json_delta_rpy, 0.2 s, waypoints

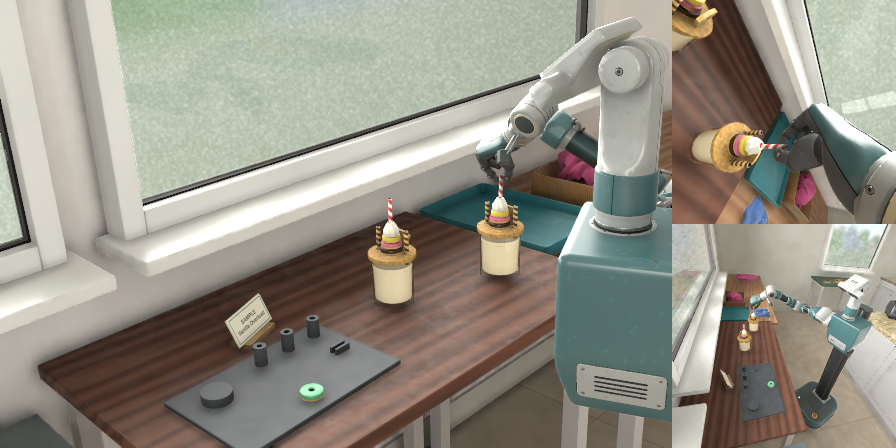R 361 -651 232, -8 -47 -88, 96 -26 6, 1, tips 15 35 125, 16 58 126, 6 43 72, -10 40 64, -21 39 58. Base. Camera -36 1010 816, 40 -84 -37, -91 -41 -6

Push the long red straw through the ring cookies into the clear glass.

{"arm": {"position": {"x": 0.1, "y": -0.1, "z": 4.2}, "rotation": {"roll": 0.0, "pitch": -0.2, "yaw": 0.0}, "grip": 0.06, "thumb": {"thumb_x": 0.0, "thumb_y": -4.0, "thumb_z": 0.0}, "index": {"index_x": -1.0, "index_y": 5.1, "index_z": 0.0}, "middle": {"middle_x": -0.1, "middle_y": -0.1, "middle_z": -0.2}, "ring": {"ring_x": 0.0, "ring_y": 0.1, "ring_z": 0.3}, "little": {"little_x": 0.5, "little_y": -0.1, "little_z": 0.5}}}
